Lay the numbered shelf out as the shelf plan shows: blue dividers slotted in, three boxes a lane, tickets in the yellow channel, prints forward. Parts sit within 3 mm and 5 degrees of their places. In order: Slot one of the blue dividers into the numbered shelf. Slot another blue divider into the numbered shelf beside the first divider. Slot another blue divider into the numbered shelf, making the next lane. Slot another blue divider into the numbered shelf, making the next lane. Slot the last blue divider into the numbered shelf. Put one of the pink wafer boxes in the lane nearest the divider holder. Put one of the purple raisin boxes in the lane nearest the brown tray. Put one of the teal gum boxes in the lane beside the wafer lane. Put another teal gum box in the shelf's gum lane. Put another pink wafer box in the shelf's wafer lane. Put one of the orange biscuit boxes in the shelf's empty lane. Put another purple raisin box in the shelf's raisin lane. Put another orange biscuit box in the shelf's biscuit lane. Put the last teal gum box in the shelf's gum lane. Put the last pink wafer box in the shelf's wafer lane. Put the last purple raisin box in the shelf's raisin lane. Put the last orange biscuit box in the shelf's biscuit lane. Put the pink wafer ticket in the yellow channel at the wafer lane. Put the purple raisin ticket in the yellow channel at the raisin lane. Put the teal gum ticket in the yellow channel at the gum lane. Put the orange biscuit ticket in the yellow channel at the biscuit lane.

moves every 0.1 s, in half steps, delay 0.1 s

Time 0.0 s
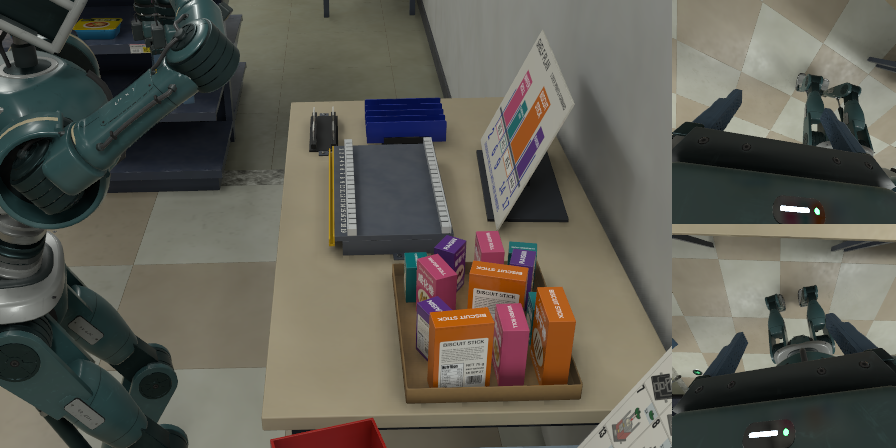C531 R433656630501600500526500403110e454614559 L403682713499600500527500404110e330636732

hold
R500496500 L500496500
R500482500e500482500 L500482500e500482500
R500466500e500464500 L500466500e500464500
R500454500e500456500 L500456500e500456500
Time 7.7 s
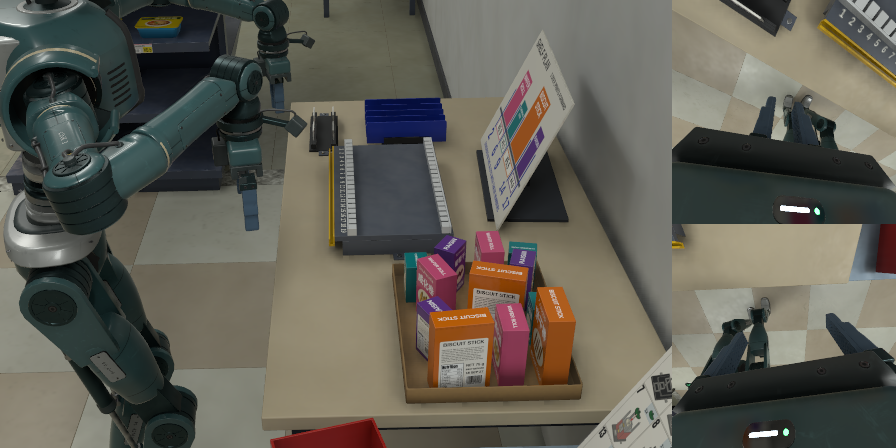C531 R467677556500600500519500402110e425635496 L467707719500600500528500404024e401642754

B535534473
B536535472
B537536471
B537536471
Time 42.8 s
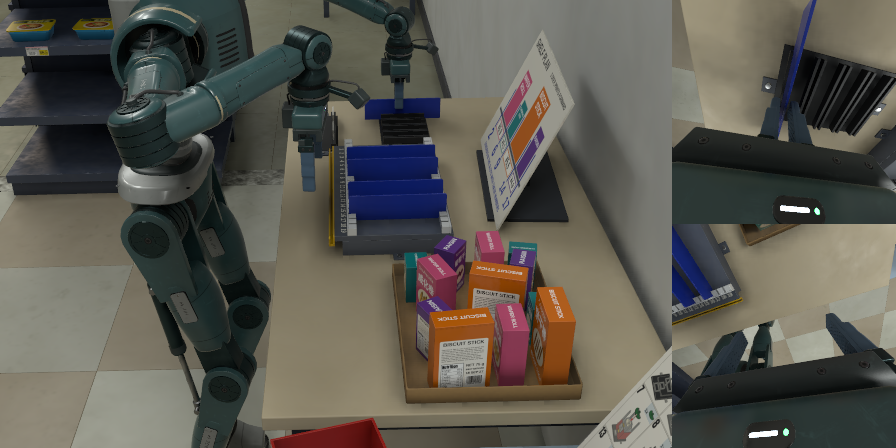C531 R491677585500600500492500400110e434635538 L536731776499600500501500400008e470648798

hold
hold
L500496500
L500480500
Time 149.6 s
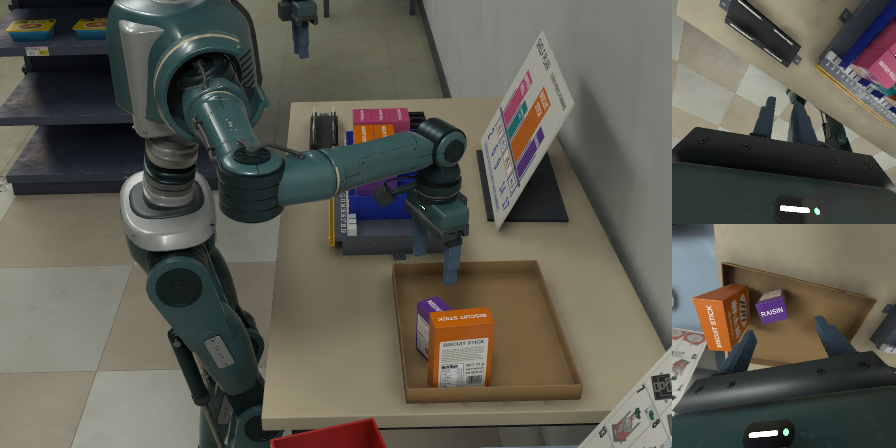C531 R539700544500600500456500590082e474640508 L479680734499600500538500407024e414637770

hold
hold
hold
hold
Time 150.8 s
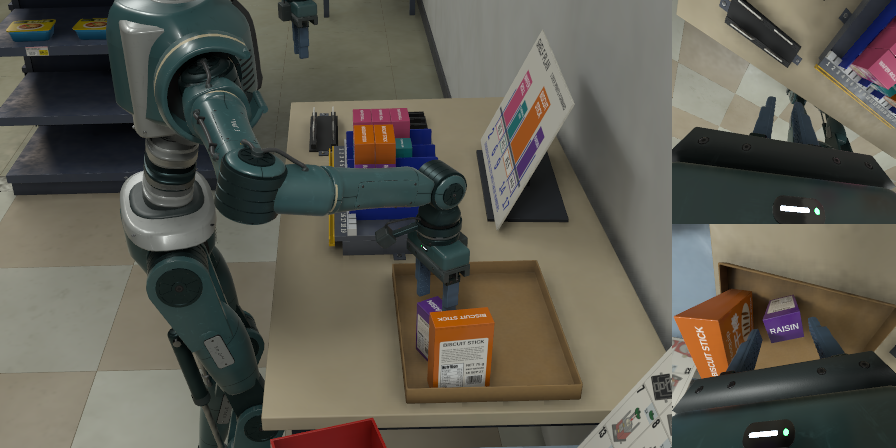C531 R540715540500600500456500590066e474640508 L479680735499600500537500407024e414637770

R500514500
hold
hold
R498500501
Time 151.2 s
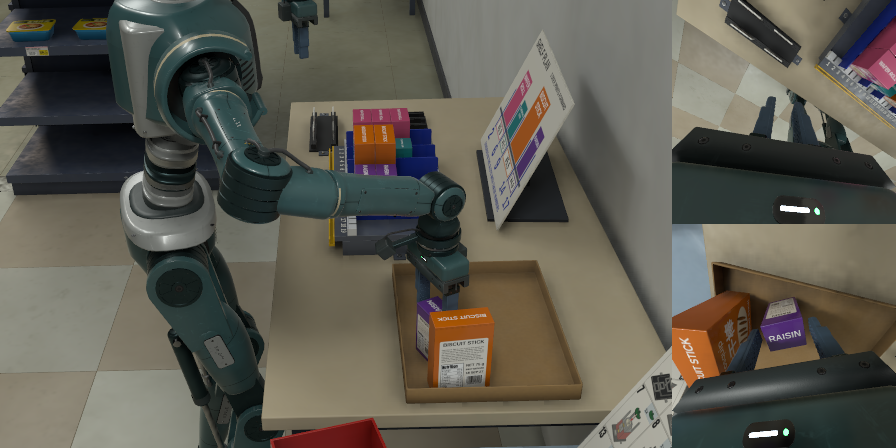C531 R540719540500600500456500590066e475640508 L479680735499600500538500407024e414637770

R498500501500500500479
R500500500
hold
hold
hold
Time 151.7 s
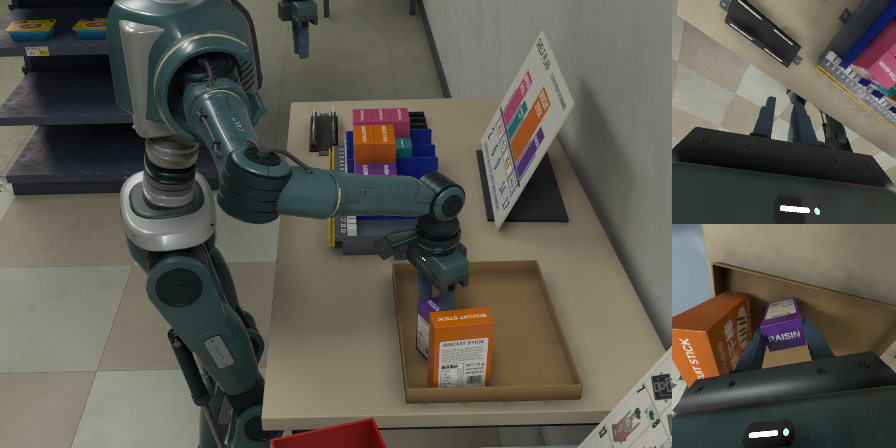C531 R540719540501600500456500590050e475640508 L479680735499600500538500407024e414637770

hold
R500498500
R501482502
R500464507500494500500
R498448533500474500500
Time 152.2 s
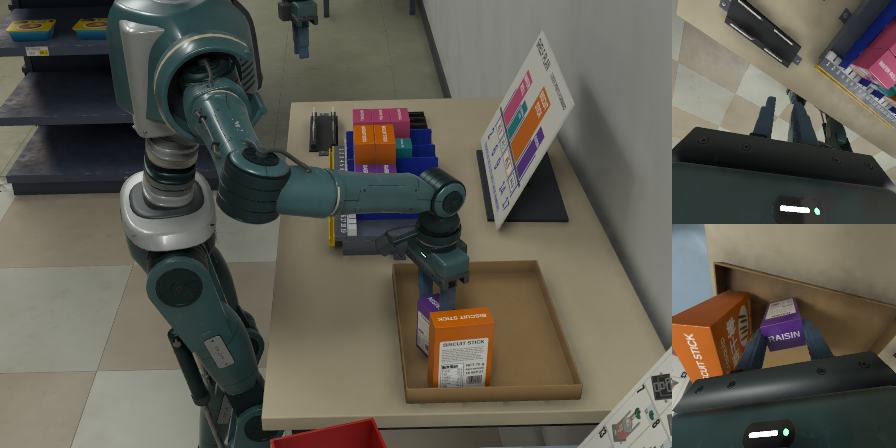C531 R540716540500600500455500589049e475640508 L479680735499600500538500407024e414637770

R497442560499454498500
R499454583499438498500
R498472596498428501500
R497480602498422501500e562478528
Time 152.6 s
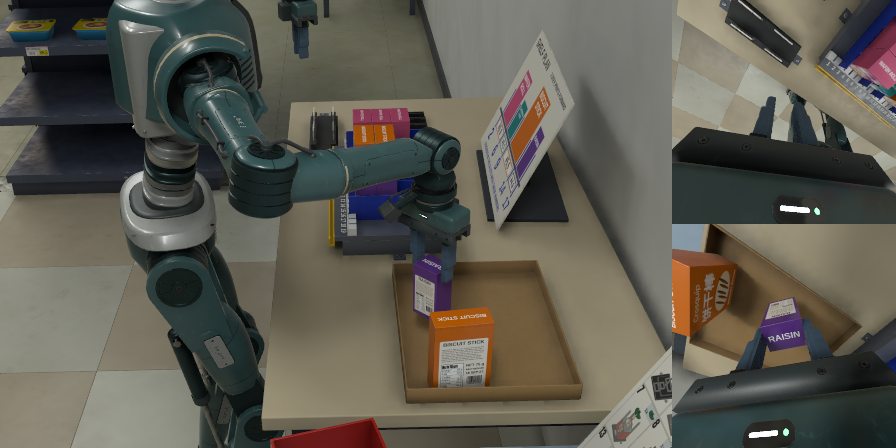C531 R539706555501600500425501566049e478639509 L479680735499600500538500407024e414637770

R495480603500420500500e563472532
R495480603500422500500e566468537
R495478603500422500500e569470545
R495478603501422502500
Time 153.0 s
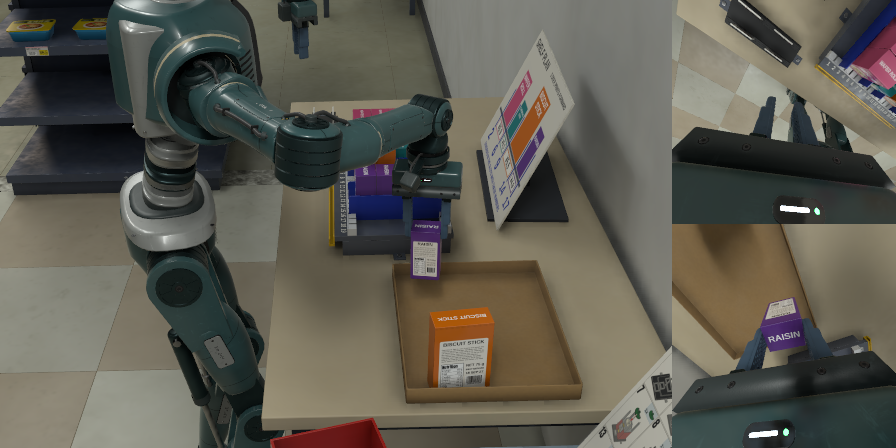C531 R539701578501600499401501511049e493633517 L479680734499600500538500407024e414637770

R497480602501422502500
R497480602500424500500
R497480602500424500500
R497480602500422500500
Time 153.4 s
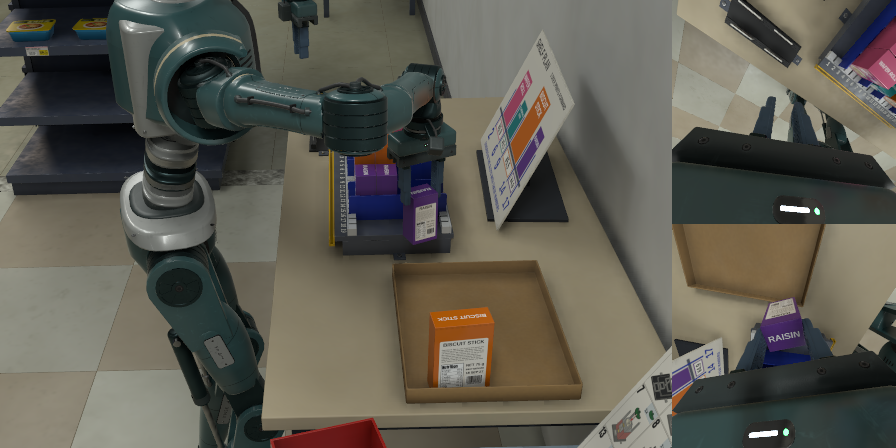C531 R538697600501600499412500453049e509628530 L479680735499600500538500407024e414637770

R496480600501422502500e552478583
R497478602503422501500
R498478600502424499500
R496482597500424500500
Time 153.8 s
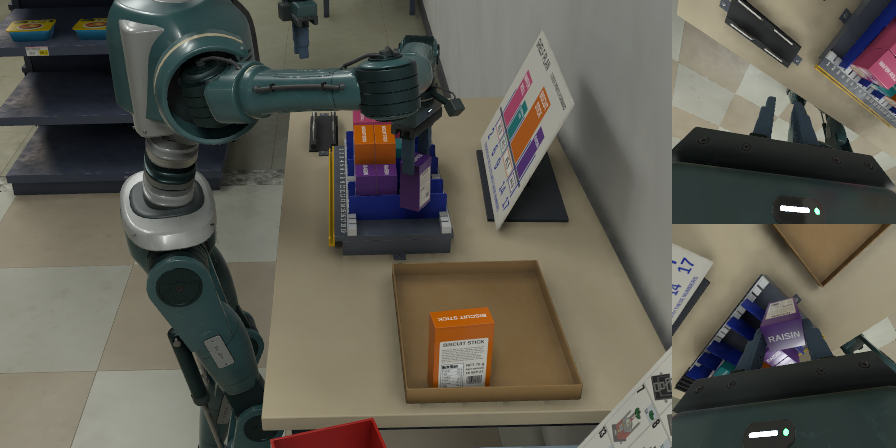C531 R537692623500600500454500411049e521623548 L479680735499600500538500407024e414637770

R498486589500430500500
R496498566502450499500
R497510538502470499500
R500510517502486499500
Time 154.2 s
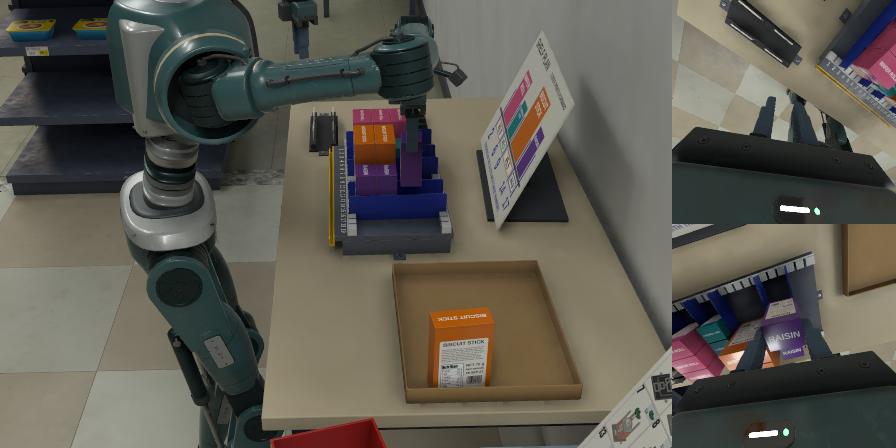C531 R537691640501600500497500400049e527623566 L479680735499600500537500407024e414637770

hold
hold
hold
R498510497
R495520496499500498500e500500500
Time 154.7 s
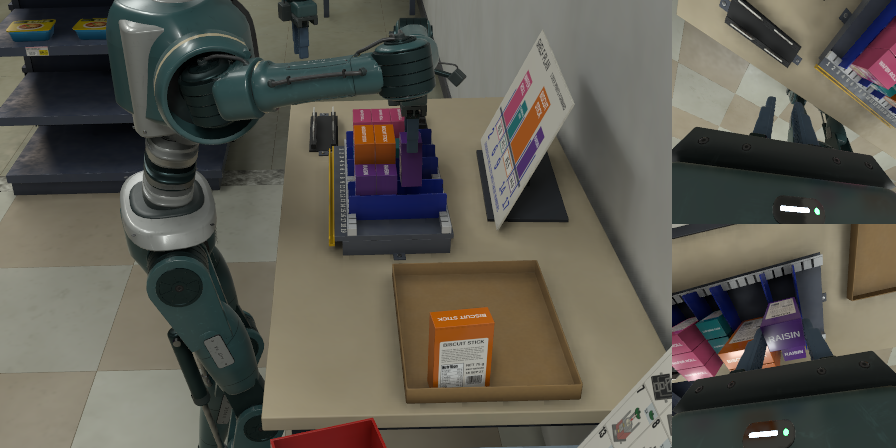C531 R537691641501600500501500400049e527624568 L479680735499600500537500407024e414637770

R498528497
R499534498499500498500
R500542500
R500546500
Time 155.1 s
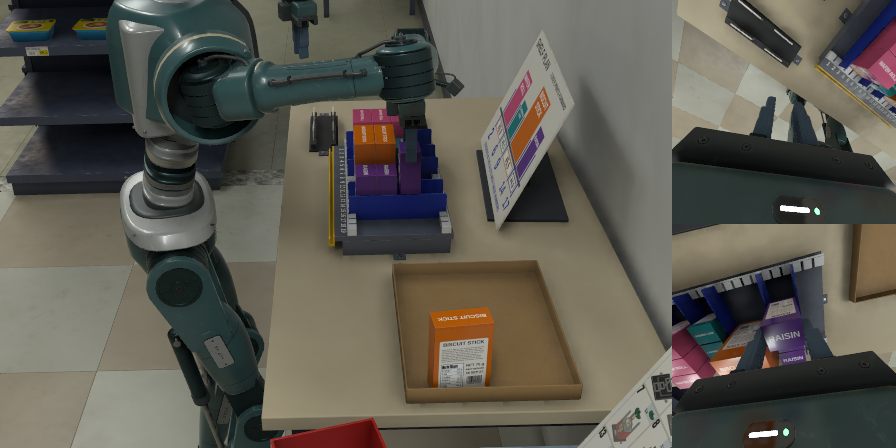C531 R536697641502600499501499400049e528626568 L479680735499600500538500407024e414637770

R497540499
R496530501
R496520501
R496514501
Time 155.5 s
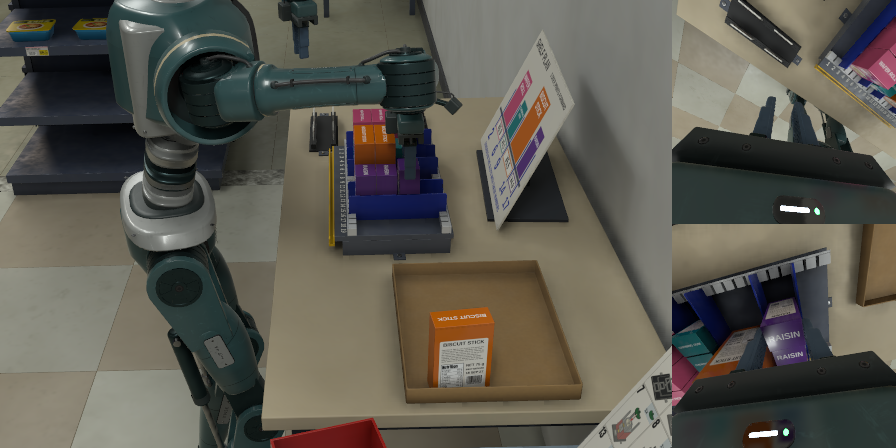C531 R536706641502600499501499400049e529630569 L479680735499600500538500407024e414637770

R497508499
hold
hold
R500500500500500500540
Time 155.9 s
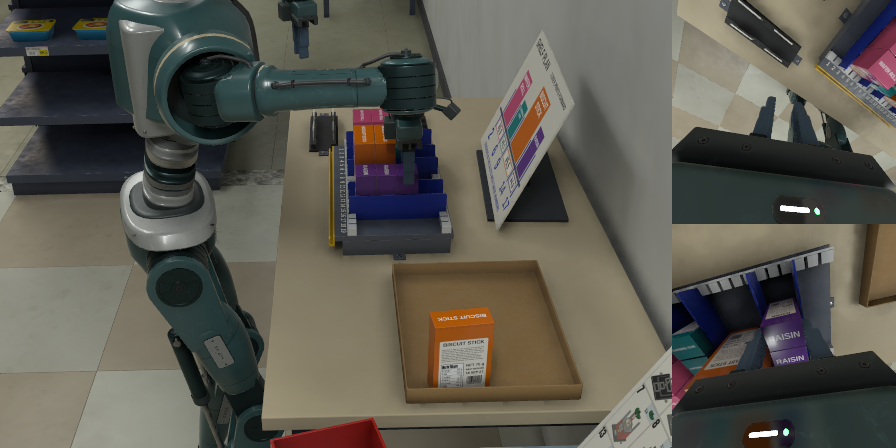C531 R535708641502600499501499400049e529631570 L479680735499600500538500407024e414637770

R500500500500500500540
R500500500500500500540
R500500500500500500540
R500500500500500500537
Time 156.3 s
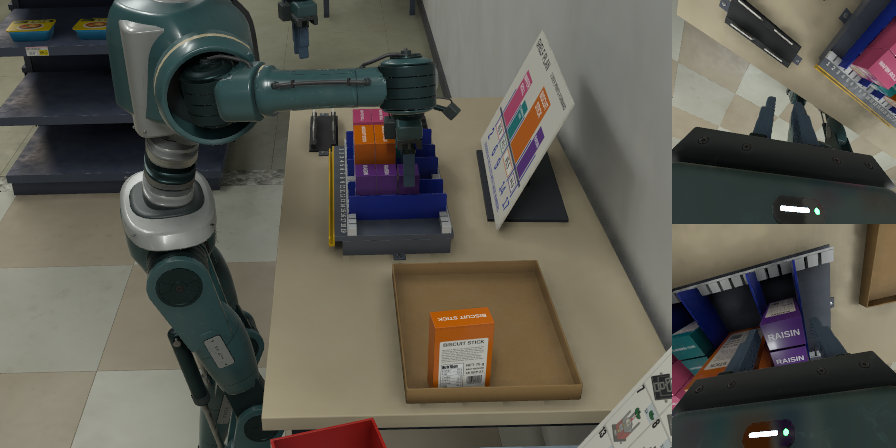C531 R535708641502600499501499400074e529631570 L479680735499600500538500407024e414637770

hold
hold
hold
hold
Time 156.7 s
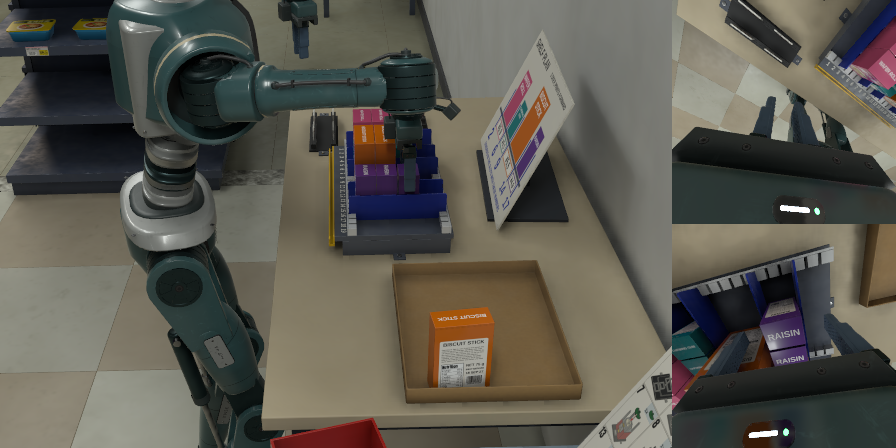C531 R535708641502600499501499400106e529631570 L479680735499600500538500407024e414637770

hold
R500496500
R499480498
R500462493500504500500
R503450462500514500500
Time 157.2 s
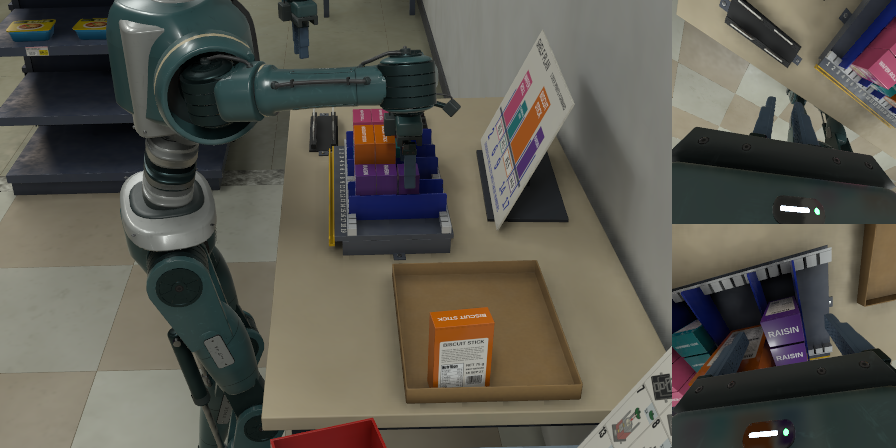C531 R535705640502600499501499400106e529631569 L479680735499600500538500407024e414637770

R508450427500524500500e476468427
R511468400501534502500
R513490384501540502500
R514500379500542500500
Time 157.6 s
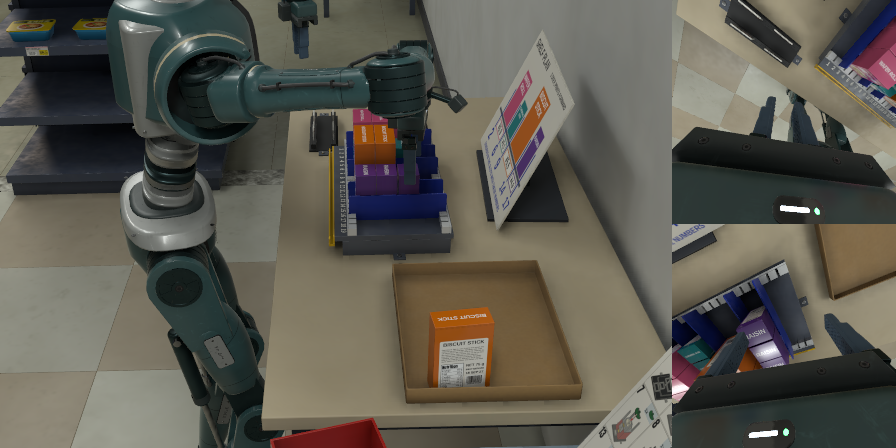C531 R537697623502600500480500402106e524625554 L479680735499600500538500407024e414637770

R512498380500542500500
R512498380500542500500
R514498379500542500500e426510417
R514498379498542501500
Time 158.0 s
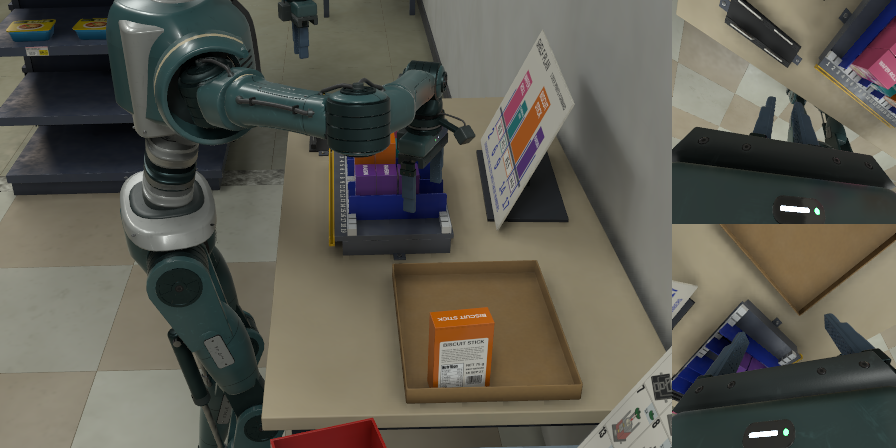C531 R540697596502600500450501414106e510629531 L479680735499600500538500407024e414637770

R512498380498542501500
R514500379498542501500
R515498381500542500500
R514498379500542500500
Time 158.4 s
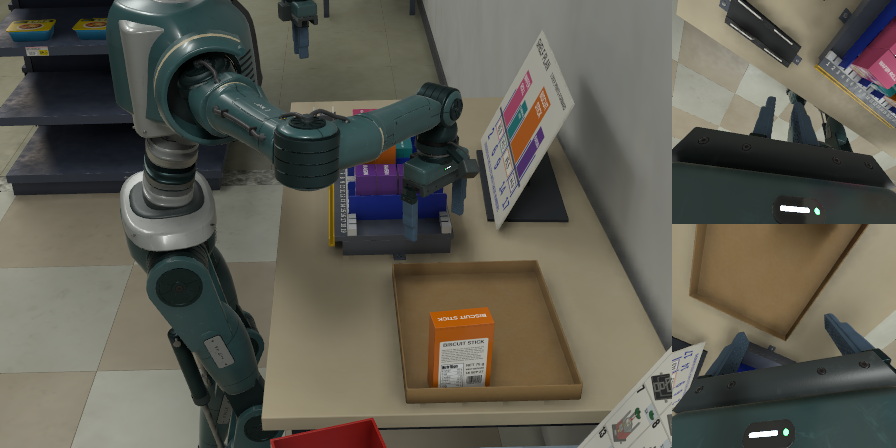C531 R542696570501600500425501434106e493633516 L479680735499600500538500407024e414637770

R514498379500542500500
R514500379498542501500
R513500382498542501500
R513498384499540498500
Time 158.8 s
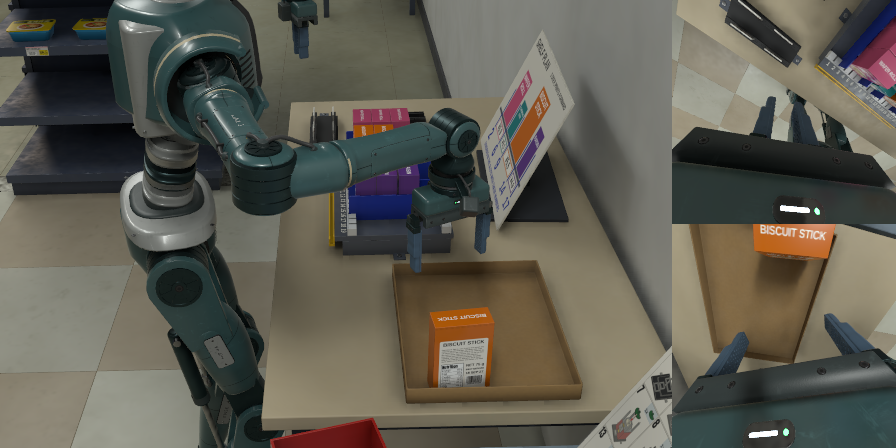C531 R545696543501600500408501462106e479638510 L479680735499600500538500407024e414637770

R510498391497538499500
R510498416498530501500
R509500446500518500500
R505500475499508498500
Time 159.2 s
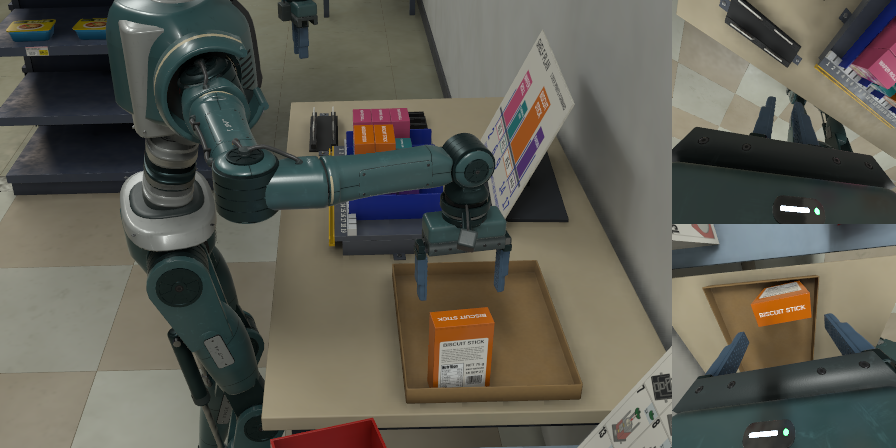C531 R547696522500600500401500486106e473640508 L479680734499600500538500407024e414637770

hold
R500500500
hold
R500502500
R500516500
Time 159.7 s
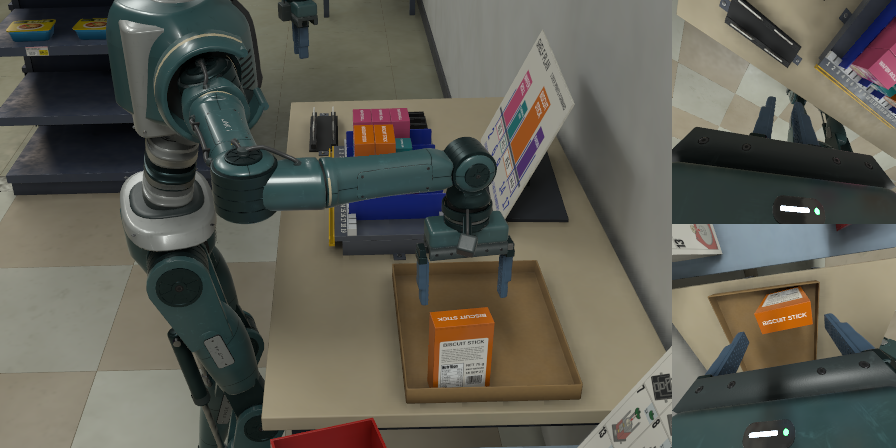C531 R547696520501600499401501488106e473640508 L479680735499600500538500407024e414637770

R500532500499502503500
R500542500
R501546502
R500542500
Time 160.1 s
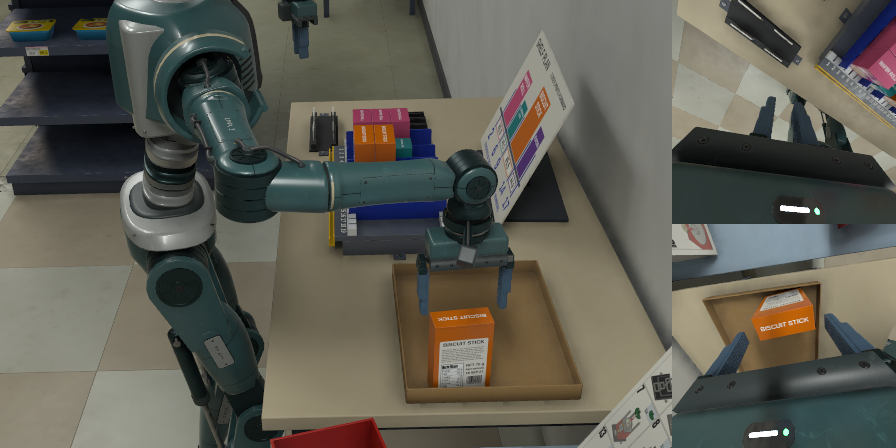C531 R547702520500600499401499489106e474640508 L479680735499600500538500407024e414637770

R500532500
R500518500
hold
hold
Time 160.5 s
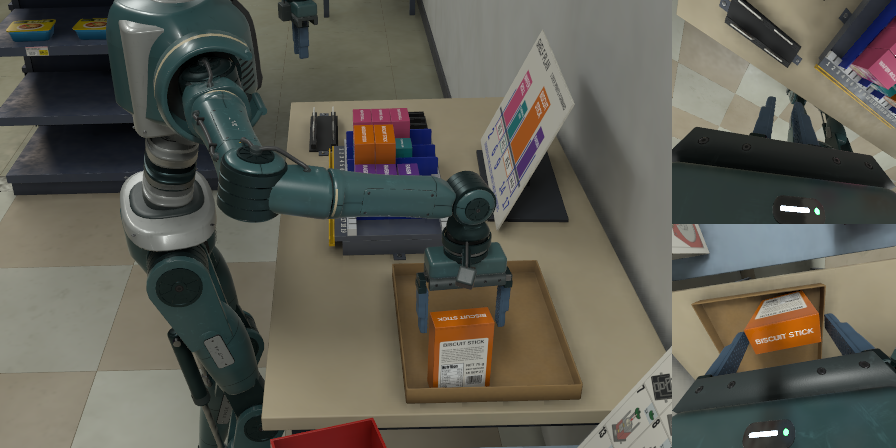C531 R547709520500600499401499489106e475640508 L479680735499600500537500407024e414637770

hold
R500498500500500500479
hold
hold
hold
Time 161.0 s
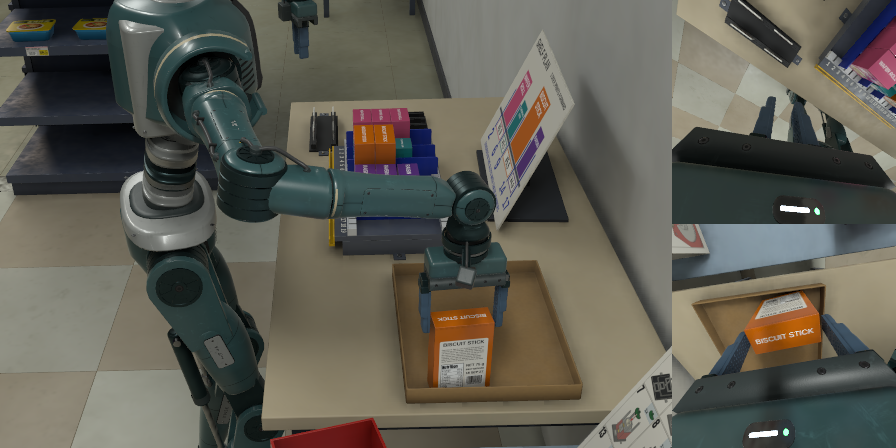C531 R547709520500600499401500489094e475640508 L479680735499600500538500407024e414637770

hold
hold
R500490500
R500470500
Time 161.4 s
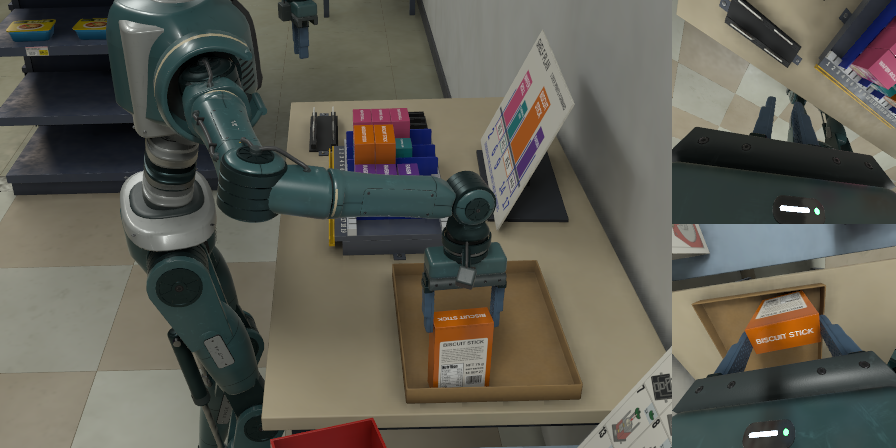C531 R547709520499600499401499489089e475640508 L479680735499600500538500407024e414637770

R500446514500494500500
R497426538500488500500
R494426569500480500500
R491444596500472500500
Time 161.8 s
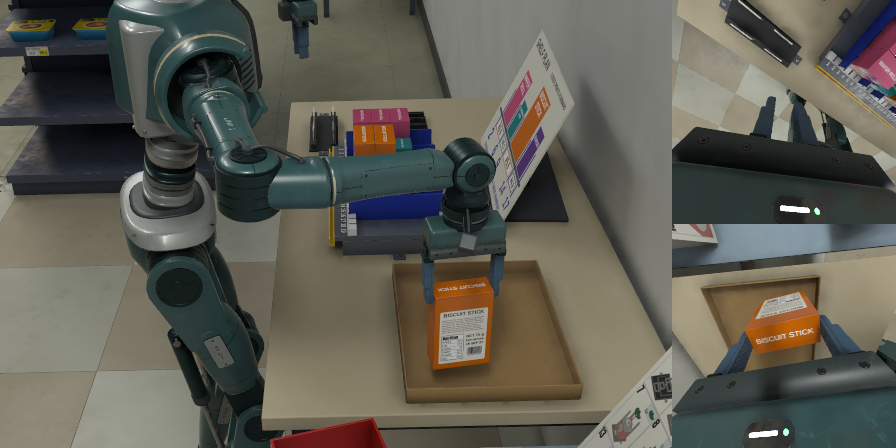C531 R547696525500600499401500483089e474639508 L479680734499600500538500407024e414637770

R492458612501466502500
R493464617501464502500
R491464618501464502500
R490464616500466500500
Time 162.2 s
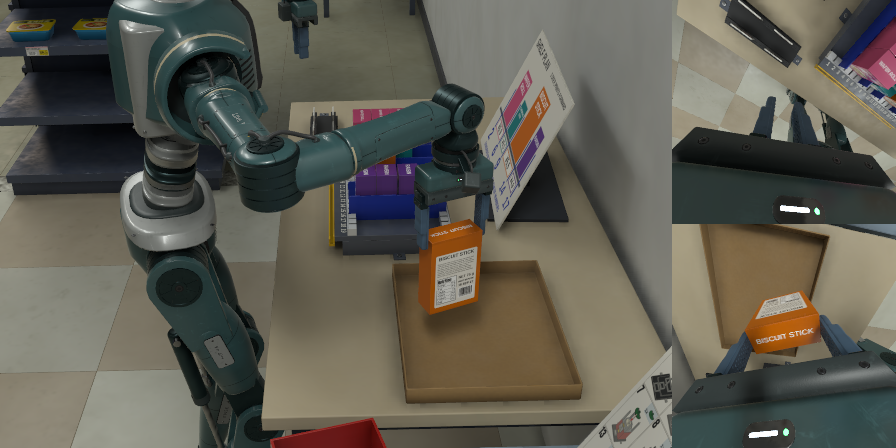C531 R545686550500600499409500458089e480637510 L479680735499600500538500407024e414637770

R490464616500466500500e561474533
R490464616503466501500e562466537
R490462616503464501500
R490464616501464502500
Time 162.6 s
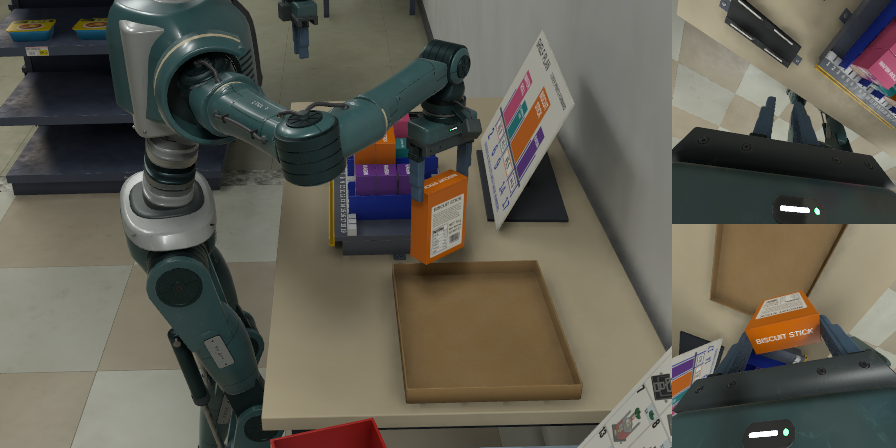C531 R543678576500600500423500436089e494632517 L479680735499600500538500407024e414637770

R491464615500466500500
R493464617500466500500
R491464618502466499500e561458582
R491464618503464501500
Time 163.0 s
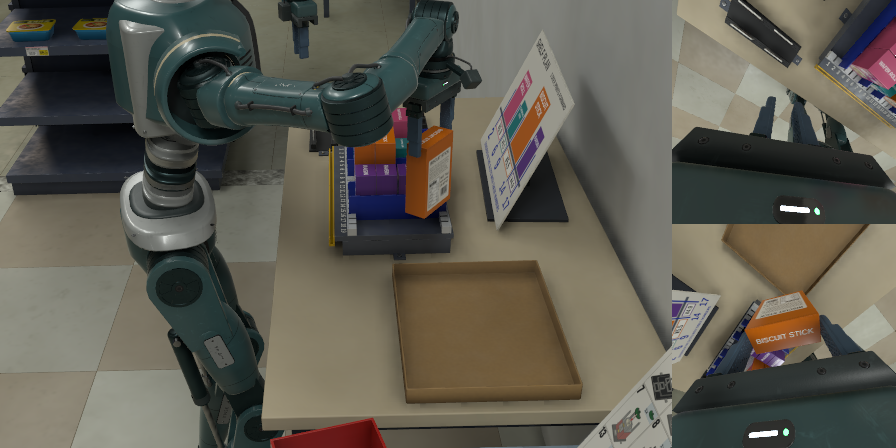C531 R541670602500600499443499418089e510625532 L479680735499600500538500407024e414637770

R491462615501464502500
R491464615500466500500
R491464615502466499500
R490464616502466499500
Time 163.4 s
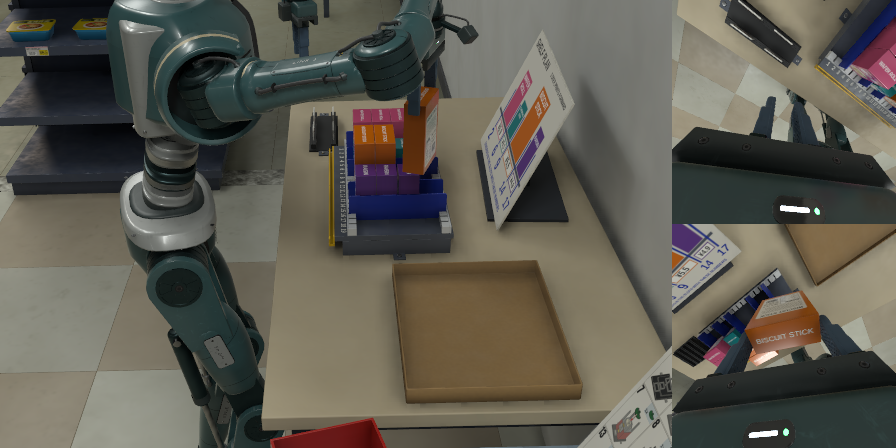C531 R539662628500600499467499406089e521617553 L479680735499600500538500407024e414637770

R490464616502466499500e517472610
R493464617502464499500e508474614
R494494601502470499500e505494596
R494548572502478499500e508518565
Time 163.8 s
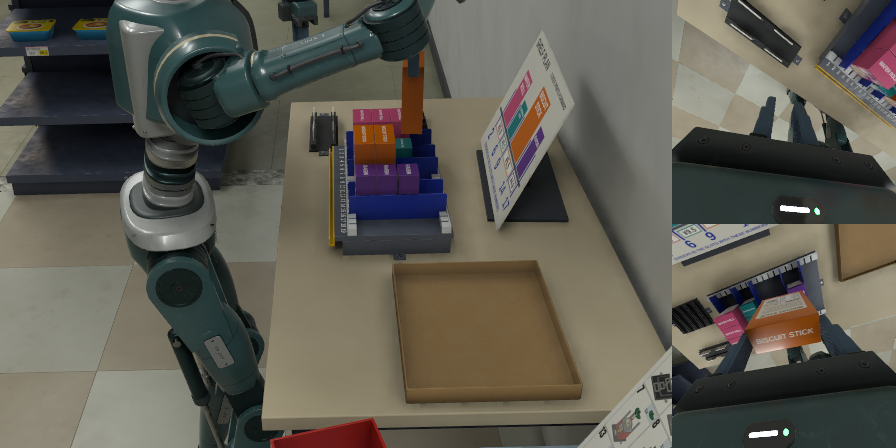C531 R537654653500600500493500400089e525611577 L479680735499600500538500407024e414637770

R498588540500488500500
R501608516
R501598502
R501570497502500499500
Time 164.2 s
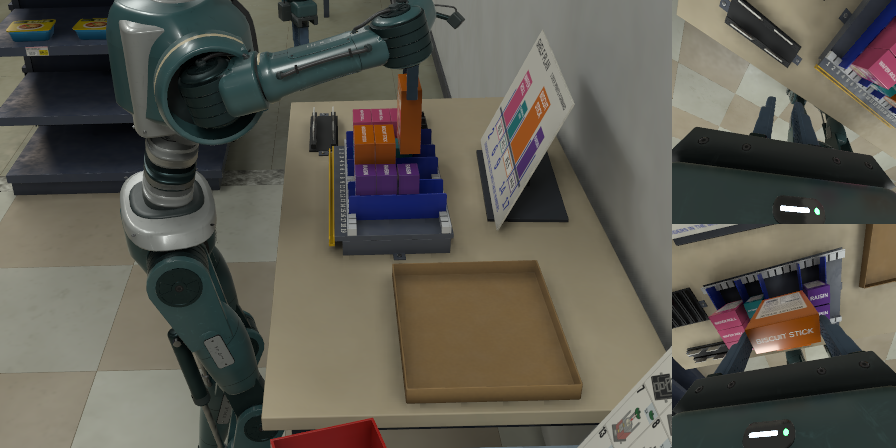C531 R537674661500600499501499400089e527618587 L479680735499600500537500407024e414637770

R501540497
R499516498
hold
hold
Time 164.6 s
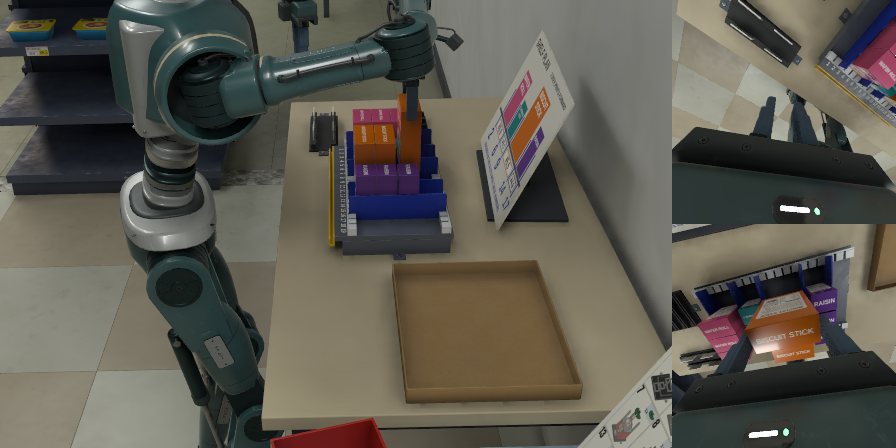C531 R537681661501600500501500400089e529624587 L479680735499600500538500407024e414637770

hold
R494510499
R492520498498502501500
R494528499
R497534499
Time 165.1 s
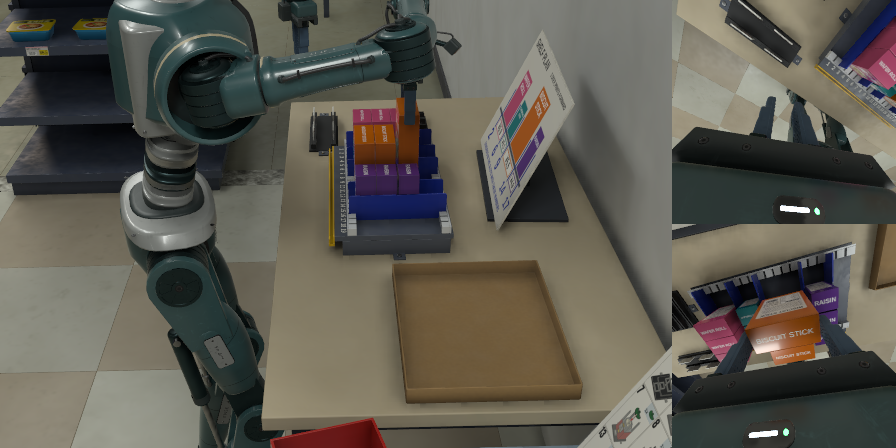C531 R536684661500600499500499400089e529624587 L479680735499600500538500407024e414637770

R500542500
R500546500
R497540499
R497530499
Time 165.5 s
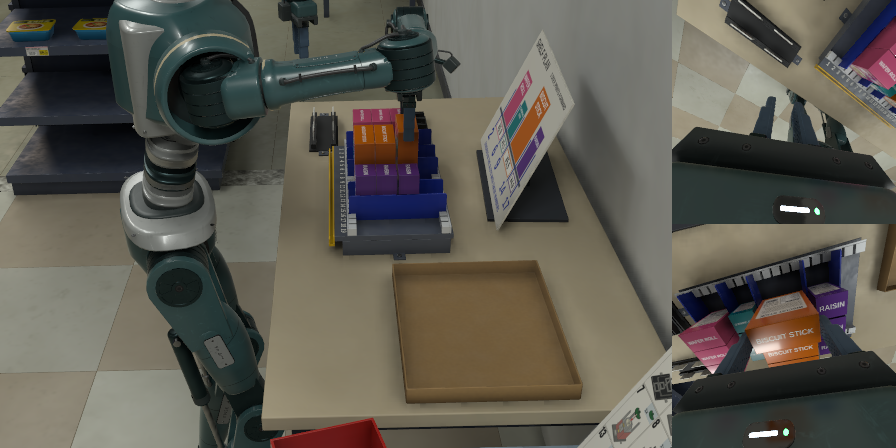C531 R536694661500600499500499400089e529629587 L479680735499600500538500407024e414637770

R496522501
R496516501
hold
hold
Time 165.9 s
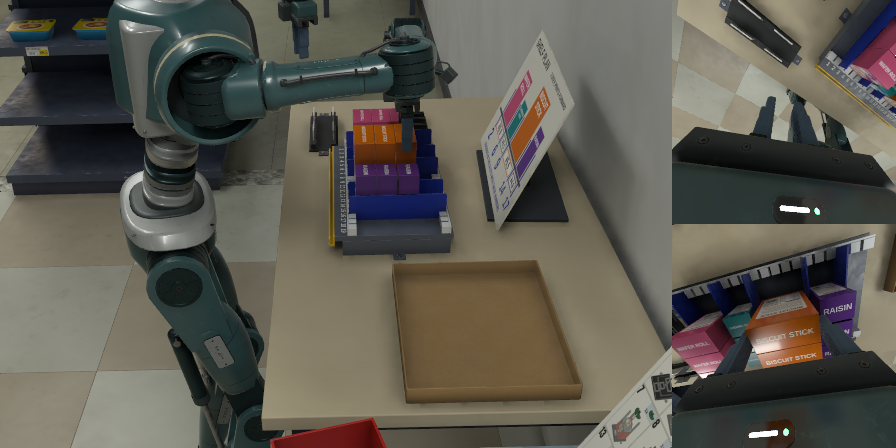C531 R535698661500600499500499400089e530632587 L479680735499600500538500407024e414637770

hold
R500500500500500500513 L500500500500500500535
hold
hold
hold
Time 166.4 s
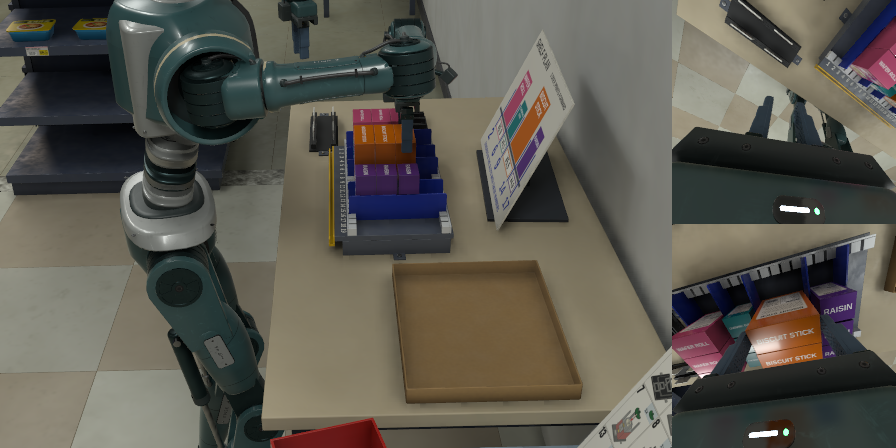C531 R535698661500600499500499400100e530632587 L479680735499600500538500407034e414637770

hold
hold
hold
hold
R500488500 L506508501
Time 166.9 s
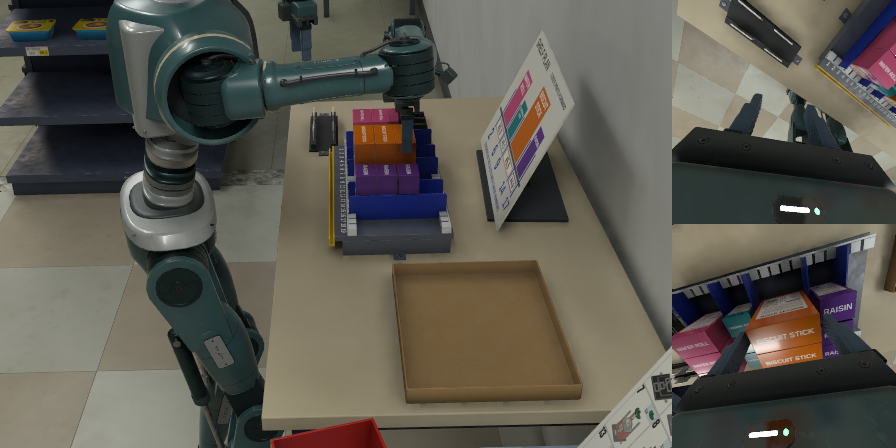C531 R535698661500600499500499400102e530632587 L479680735499600500538500407059e414637770

R500470500 L515524504501504497500
R501440497 L531548506502508492500
R499410496 L547572509504510488500
R495410472 L557590509504512485500
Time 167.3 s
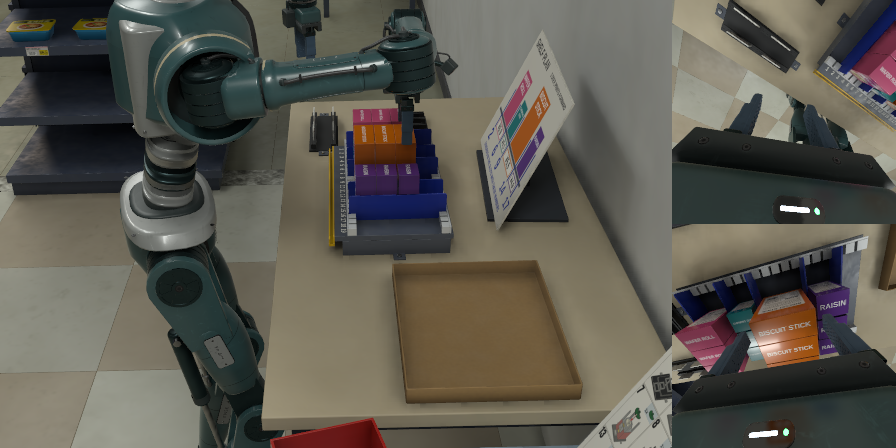C531 R535691661500600499500499400102e529628587 L483686735502600500535500406059e415638770

R490436429e492462428 L562598513504514485500
R488468394e488480394 L564598512506516484500
R485492379e481496384 L563594510506514484500
R484504378e472504381 L552580508505512487500
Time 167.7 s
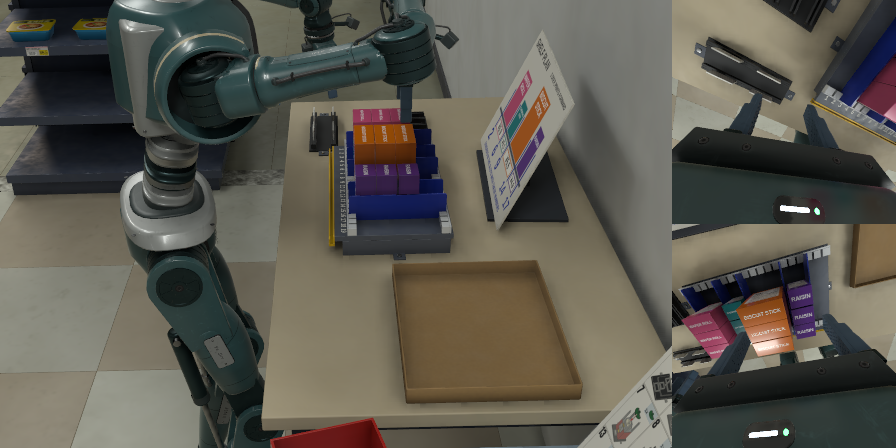C531 R533676647501600500500500400102e528621572 L496707738512599503525499403059e422643771

R484506378 L537558508503508491500
R483506376 L522532504502504492500
R482506374 L508512502
R483508376
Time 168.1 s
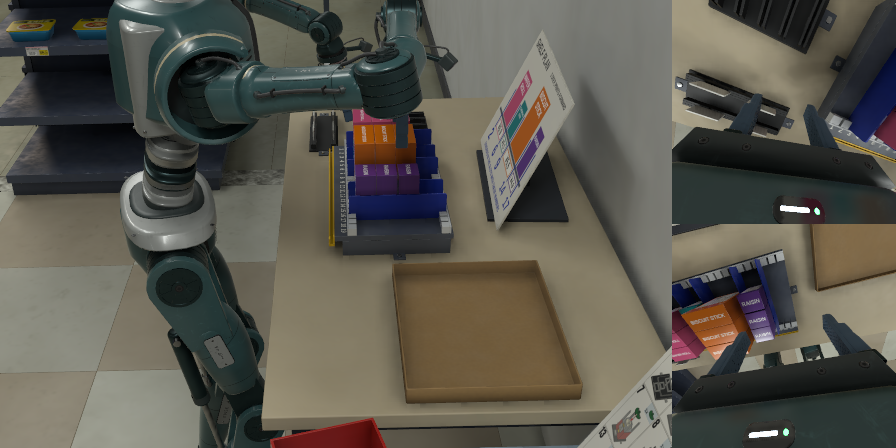C531 R530677620500600500500500400102e519623546 L504720739520598504518500402059e428647770

R484508378500500500500
R484508378 L500500500
R484506380
R486506398
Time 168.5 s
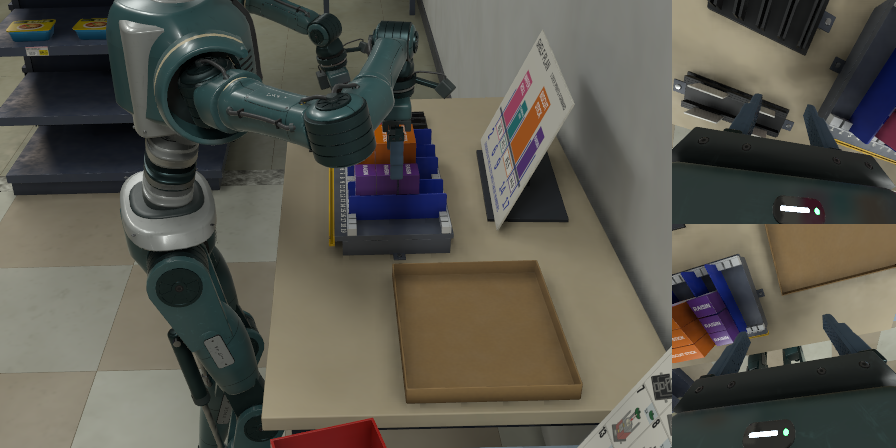C531 R526678593501600501500501400102e501630522 L504720739521598504518500402059e428647770

R491504426
R496504459
R499502484
hold
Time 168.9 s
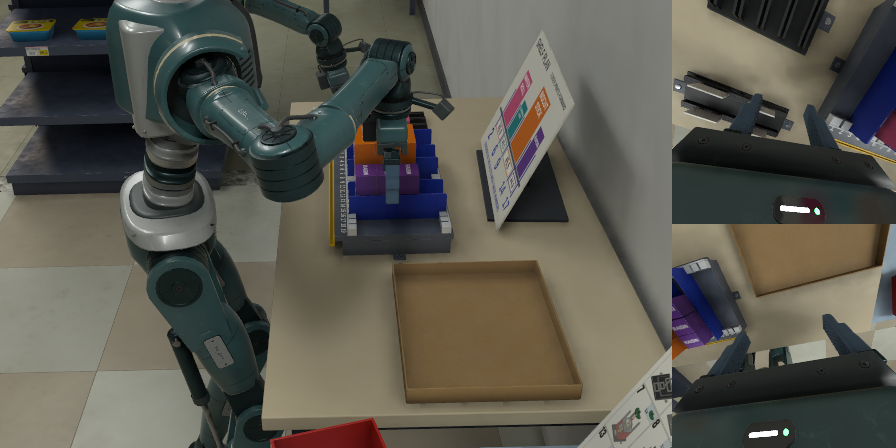C531 R523679577500600500500500400102e486635512 L504720739521598504518500402059e428647770

hold
hold
B497504496
B492512490
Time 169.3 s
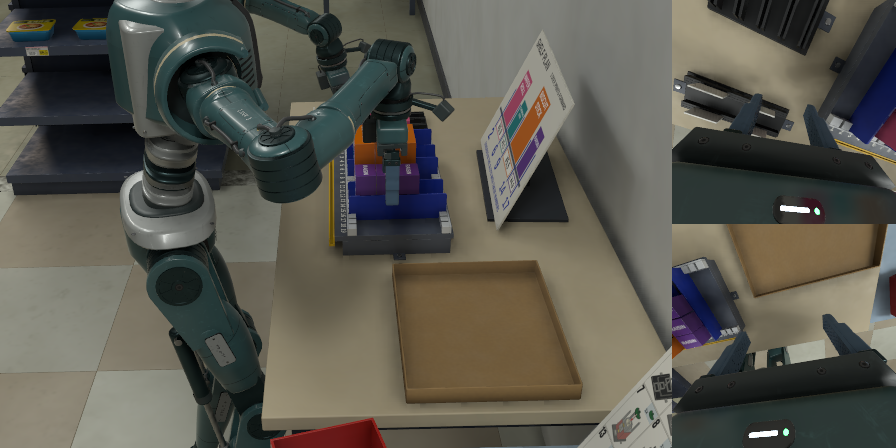C531 R523679576500600500500500400102e486635512 L504720739521598504518500402059e428647770

B487519483
R497498502 B482525477
B479530473
B478532471
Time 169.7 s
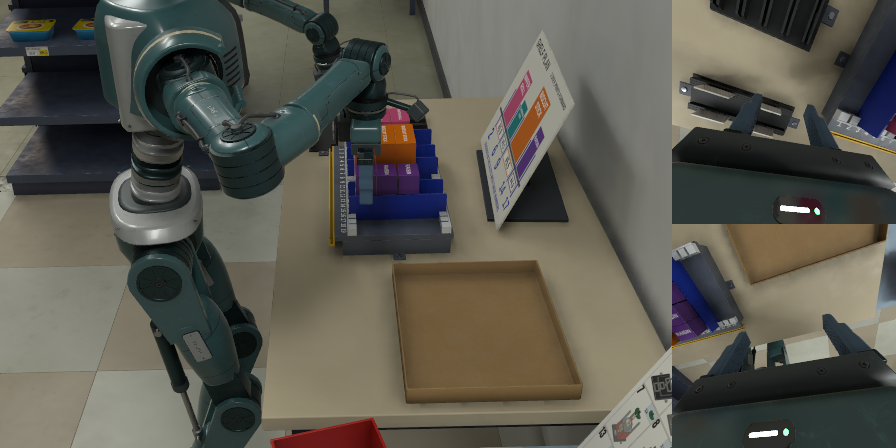C531 R511679578500600500494500400102e473635515 L502721741521598503513500401059e427647776

B479532471
B481529473
B483524478
B487518483
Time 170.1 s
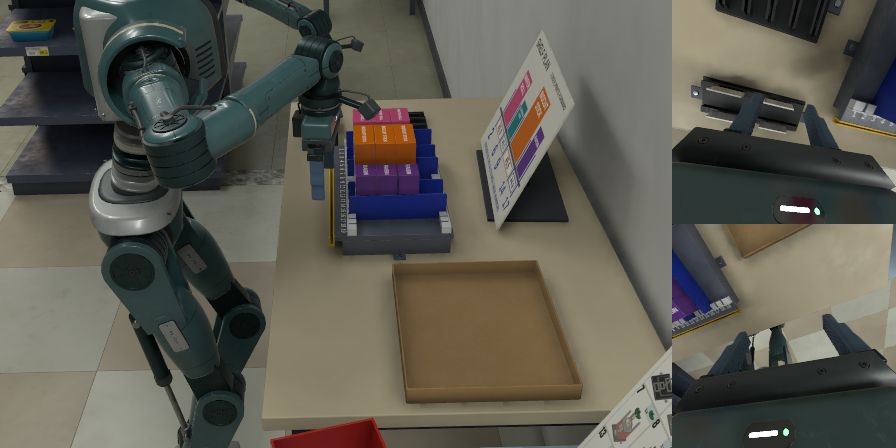C531 R494679582500600500486500401102e449635523 L498721746521598501504500400059e427647786

B492511490
hold
hold
hold
